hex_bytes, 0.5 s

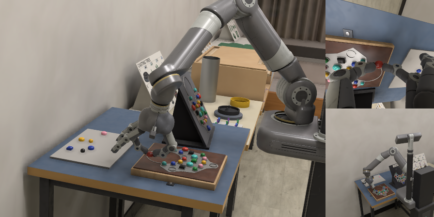R 3 613 1509, -11 96 26, -98 -15 13, 15, tips 0 -22 158, 30 110 167, 0 16 160, -30 110 167. Camera 1525, 2 29 96, 100 -8 0

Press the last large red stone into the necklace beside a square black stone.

8804538688C878EB36FF9800800800800800800800800800800800800
